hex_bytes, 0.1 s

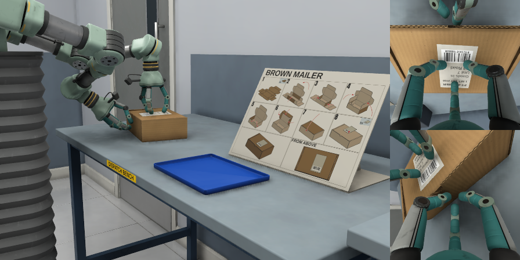R -258 282 1496, 73 62 29, -46 76 -46, 18, tips 0 -17 146, 15 8 147, -15 8 146. L -164 229 1534, 3 100 1, -78 1 63, 49, tips 0 27 147, 23 -14 146, -37 -22 150. Base. Camera 1125, 0 20 98, 100 0 0

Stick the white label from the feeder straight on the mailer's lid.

800800800800800800DE78008008008008008008008008008398257FC800800800BDF8008008008008008008268187F3800800800
